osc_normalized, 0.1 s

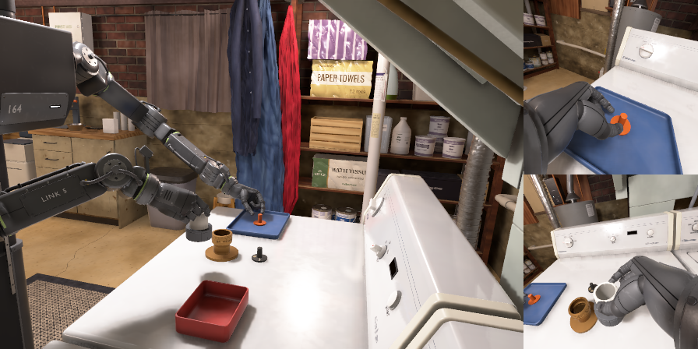R 501 4 150, 21 73 -65, 96 -27 0, 22, tips 13 15 105, 12 63 105, 5 38 52, -8 36 47, -18 35 43. L 575 348 38, 47 -61 -64, -79 -62 0, 13, tips 13 -22 105, 12 -57 105, 6 -36 62, -8 -34 55, -18 -33 50. Base. Camera 766 -728 424, -16 96 -23, 98 17 3

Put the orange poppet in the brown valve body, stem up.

[0.000, 0.000, 0.000, 0.000, 0.000, 0.000, 0.81, 0.000, 0.000, 0.000, 0.000, 0.000, 0.000, 0.000, 0.000, 0.000, 0.000, 0.000, 0.000, 0.000, 0.000, 0.000, 0.012, -0.018, -0.003, 0.000, 0.000, 0.000, 0.79, 0.000, -0.016, 0.000, 0.004, 0.017, 0.000, 0.000, 0.000, 0.000, 0.000, 0.000, 0.000, 0.000, 0.000, 0.000, 0.000, 0.000, 0.000]
